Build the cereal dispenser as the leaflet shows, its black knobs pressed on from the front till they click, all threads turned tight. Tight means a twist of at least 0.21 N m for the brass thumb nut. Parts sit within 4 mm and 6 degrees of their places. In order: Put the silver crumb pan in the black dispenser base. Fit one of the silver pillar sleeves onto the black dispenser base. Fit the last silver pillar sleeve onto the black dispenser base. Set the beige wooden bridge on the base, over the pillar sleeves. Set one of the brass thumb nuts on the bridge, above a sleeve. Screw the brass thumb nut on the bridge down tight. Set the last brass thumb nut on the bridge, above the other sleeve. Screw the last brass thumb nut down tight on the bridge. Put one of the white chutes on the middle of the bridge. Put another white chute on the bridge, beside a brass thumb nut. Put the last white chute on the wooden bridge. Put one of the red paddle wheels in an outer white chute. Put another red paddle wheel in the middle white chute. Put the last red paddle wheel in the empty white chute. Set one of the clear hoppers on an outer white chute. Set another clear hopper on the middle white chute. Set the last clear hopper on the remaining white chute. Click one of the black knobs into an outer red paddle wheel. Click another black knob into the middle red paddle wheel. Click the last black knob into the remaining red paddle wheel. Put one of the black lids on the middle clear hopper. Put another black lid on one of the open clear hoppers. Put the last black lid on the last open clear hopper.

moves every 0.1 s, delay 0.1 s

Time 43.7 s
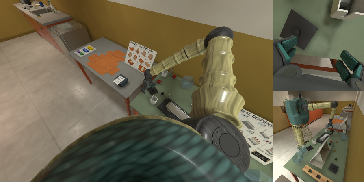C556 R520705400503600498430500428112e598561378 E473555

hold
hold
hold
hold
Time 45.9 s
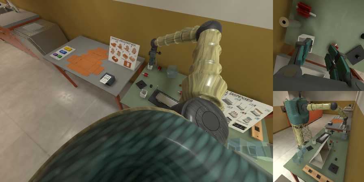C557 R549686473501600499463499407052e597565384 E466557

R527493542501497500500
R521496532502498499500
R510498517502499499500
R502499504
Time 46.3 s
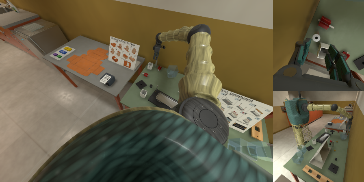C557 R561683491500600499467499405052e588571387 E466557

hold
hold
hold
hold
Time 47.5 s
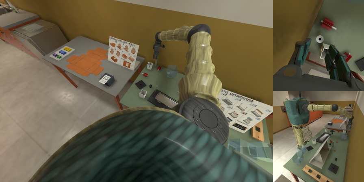C558 R558683491501600500468501405052e586570385 E466557

R512534494
R507531497
R504526499
R502518499
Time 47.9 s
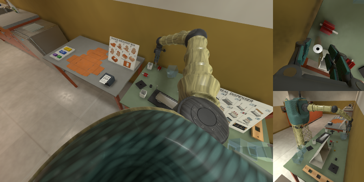C558 R564695490501600500468500405052e586577387 E466557

R501510499
hold
R499499499
hold
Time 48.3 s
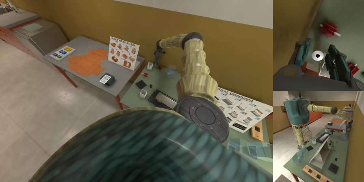C558 R565700490501600500468500405052e584581388 E466557

R499499499500500500463
hold
hold
hold
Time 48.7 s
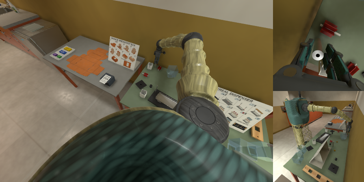C558 R565700490501600500468500405026e584581388 E466557

hold
hold
R499499499500500500493
hold
hold
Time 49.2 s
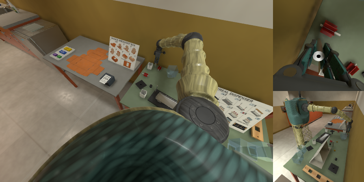C558 R565700490501600500468500405021e584581387 E466557

hold
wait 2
R500499498
R501499499
hold
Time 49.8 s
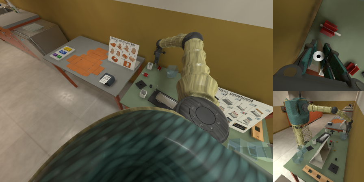C558 R565700490501600500468500405021e584581387 E466557

R500499499
hold
hold
R499487499
R500473499
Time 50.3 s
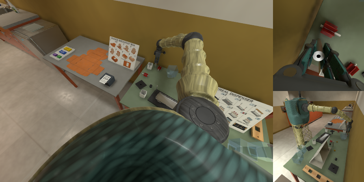C558 R565700490501600500468500405021e583581387 E466557

R500461498e513484495
R498454497e515484494
R498450498
R498449498
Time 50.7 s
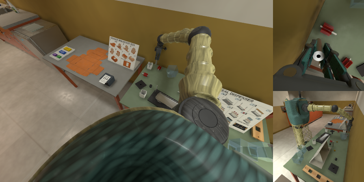C558 R564685490501600500468501405021e589571384 E466557

R498449498
R497448498
R497448497e508487494
R498449496e508491495
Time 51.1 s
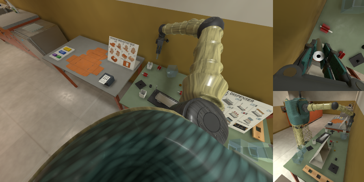C558 R563664489500600500467500405021e594560379 E466557

R497450494e507491495
R492451491e506490495
R487454485e508490494
R482460478e510492493
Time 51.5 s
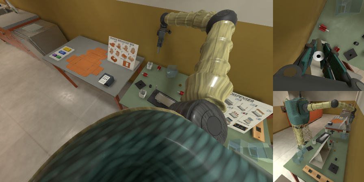C558 R561642486500600500467501405021e599552374 E466557

R480472474e511497493
R480485474e509501495
R486495483e504505499
R494499493
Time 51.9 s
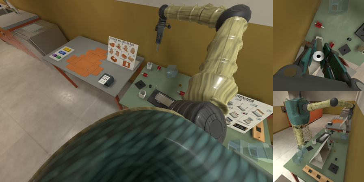C558 R553630477501600501467501405021e605547369 E466557

hold
hold
hold
hold
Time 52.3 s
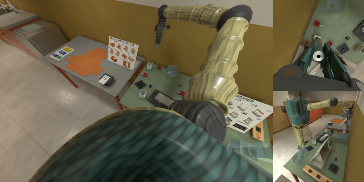C558 R553629476501600500467500405021e606548370 E466557

R501502500
R501503500
R501503500
hold
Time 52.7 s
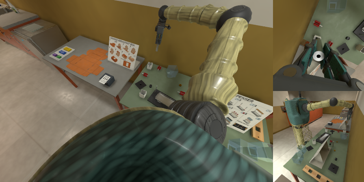C558 R554630477501600500467500405021e607548371 E466557

hold
hold
B497500497
B488500491
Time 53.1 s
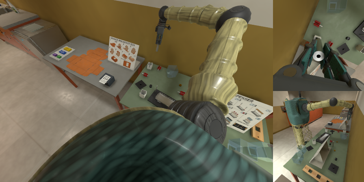C558 R555630478501600500467500405021e608548372 E466557

B477500483
R503497495501500500500 B467501476
R505497495 B457501468
B448502463
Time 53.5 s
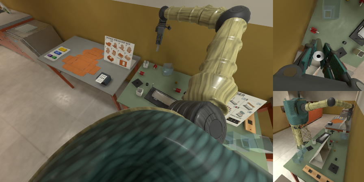C558 R556630478501600500467500405021e609548372 E466557

B443502458
R502499498 B438503455
B435503454
B434503454
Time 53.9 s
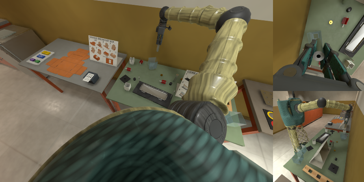C558 R557631478501600500467500405021e609549372 E466557

B436503455
B440502457
B446502462
B454502466
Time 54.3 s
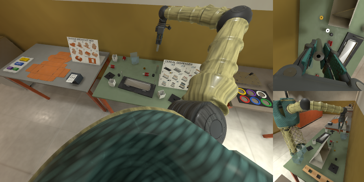C558 R553632476500600500467500406021e603548368 E466557

R488494494 B463501473
B473501482
R483495494 B485501489
hold
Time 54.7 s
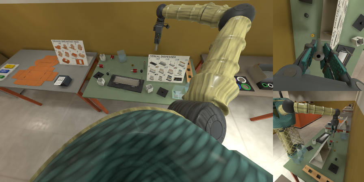C559 R545632471500600501467501405021e595546362 E466557

R484497495
R486499495498500499500
hold
hold
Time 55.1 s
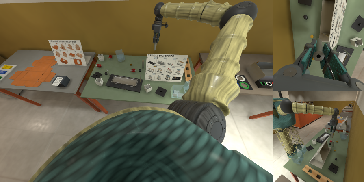C559 R542630468501600501468501405021e594545359 E466557

R495505498
R497507501
R500506503
hold
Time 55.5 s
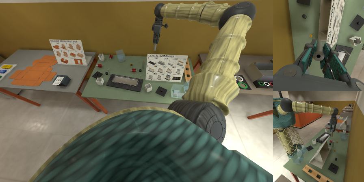C559 R544630470501600501467501406021e598545363 E466557

hold
R496503500
R483501497
R467502492
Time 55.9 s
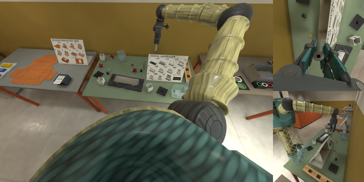C558 R548629473501600500467501405021e603546369 E466557

R455505488500499500500
R447509486e480503512
R443510484500499501500
R444512484500499501500
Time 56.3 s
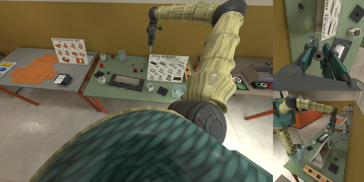C558 R532630470502600500468501405021e598544375 E466557

R443512484500499501500e472500513
R443513484500499501500e470501513
R444514484500498501500e468500513
R445513484e466499512
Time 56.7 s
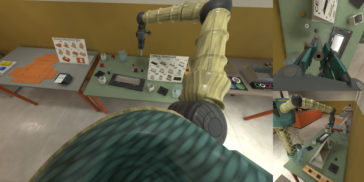C557 R509635465501600501470501405021e589542383 E466557

R445514484500499501500e462499512
R442513484500498501500e460500511
R439511482e458500510
R439511480500499500500e455501509
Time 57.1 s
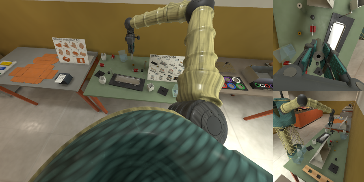C557 R483642459500600500472500404021e571541388 E466557

R439511481500499500500e454504508
R440513482e453505506
R443514484500499500500e454507504
R446514485500498501500
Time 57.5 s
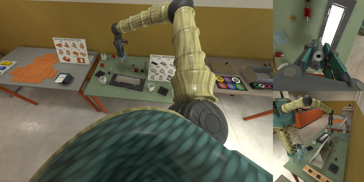C557 R457648451501600500473500404021e551543393 E466557

R450513486
R461510488
R471508490501500500500e475508500
R481508494
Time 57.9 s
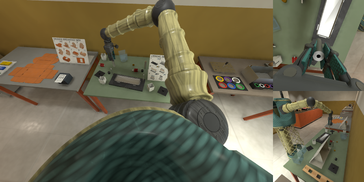C557 R436654445500600500475500403021e532547393 E466557

R488508497
R494503499
hold
R500498499
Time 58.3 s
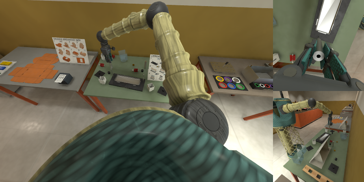C557 R429657443500600500475500403021e526549393 E466557

hold
hold
hold
R499498500
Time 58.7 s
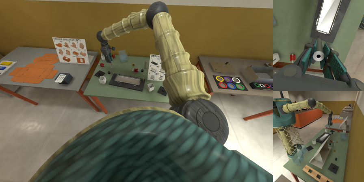C557 R429657443500600500475500403021e526549393 E466557

R499497500
hold
hold
hold
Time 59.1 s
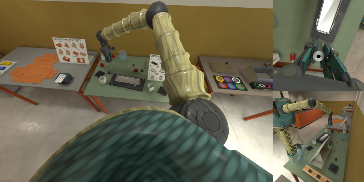C557 R429657444500600500475500403021e526549393 E466557

R498499499
R495500498
R494501498
R495501498
R497502498
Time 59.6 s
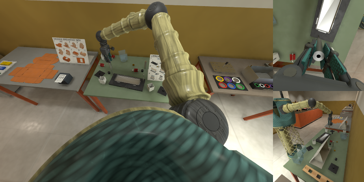C557 R428657443500600500475500403021e524549393 E466557

R499504499
R500504499
R500503499
R500502499
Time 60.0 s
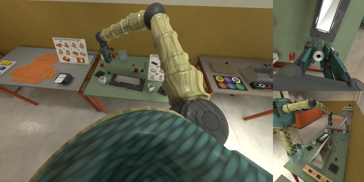C557 R427659443500600500475500403021e523550393 E466557

R499502499
R499503500
R500504500
R500503500
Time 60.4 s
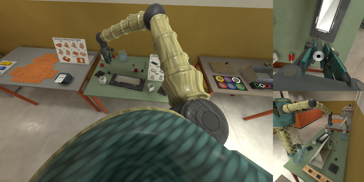C557 R427660443500600500475500403021e523551393 E466557

hold
R500499499
hold
hold
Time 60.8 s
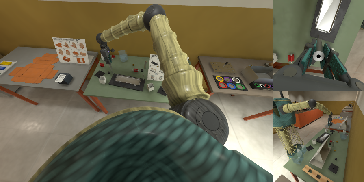C557 R427661443500600500475500403021e523552393 E466557

R500507500
R500516500e499513502
R500527500
R501542499
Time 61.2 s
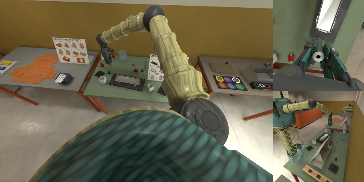C557 R427663444500600500475500403022e522553394 E466557

R499544501
R499540500
R499535499e492526501
R499531500
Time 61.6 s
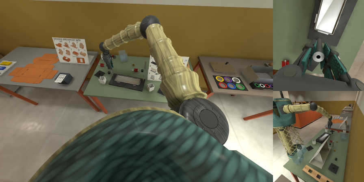C557 R427682443500600500475500403021e518564393 E466557

R500525501
R499517500
R499510500
R499508500
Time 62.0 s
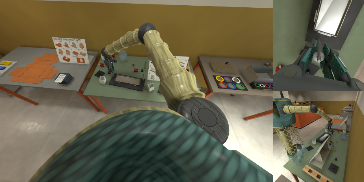C557 R427693443500600500475500403021e515571393 E466557

hold
hold
hold
R499498500500499500524
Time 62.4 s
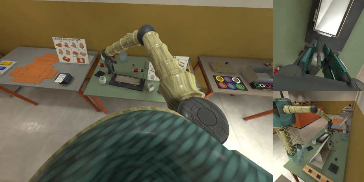C557 R427696443500600500475500403021e515573393 E466557

hold
R499499500
hold
hold
